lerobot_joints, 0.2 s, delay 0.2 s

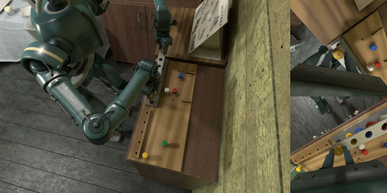R joints 82 37 -90 112 -98 88 -90, 407 -115 116, 1 0 -100, 27 96 0, 29. L joints 88 46 -97 114 -95 83 -71, 407 171 117, 0 0 -100, 65 -76 0, 38. Torso joints 400. Base. Camera 543 -554 917, -18 46 -87, 97 24 -7
{"right_j1.pos": 81.6, "right_j2.pos": 36.9, "right_j3.pos": -89.6, "right_j4.pos": 111.5, "right_j5.pos": -98.4, "right_j6.pos": 88.0, "right_j7.pos": -89.8, "right_grip.pos": 26, "left_j1.pos": 87.7, "left_j2.pos": 46.2, "left_j3.pos": -96.8, "left_j4.pos": 114.0, "left_j5.pos": -94.8, "left_j6.pos": 83.1, "left_j7.pos": -71.0, "left_grip.pos": 34, "t1.pos": 399.8, "forward.pos": 0.0, "left.pos": 0.0, "turn_left.pos": 0.0}

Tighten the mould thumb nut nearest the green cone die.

{"right_j1.pos": 79.6, "right_j2.pos": 37.1, "right_j3.pos": -87.3, "right_j4.pos": 111.6, "right_j5.pos": -99.3, "right_j6.pos": 89.4, "right_j7.pos": -49.2, "right_grip.pos": 0, "left_j1.pos": 86.9, "left_j2.pos": 46.3, "left_j3.pos": -95.7, "left_j4.pos": 113.9, "left_j5.pos": -95.0, "left_j6.pos": 83.7, "left_j7.pos": -18.9, "left_grip.pos": 34, "t1.pos": 399.3, "forward.pos": -0.1, "left.pos": 0.1, "turn_left.pos": 0.0}
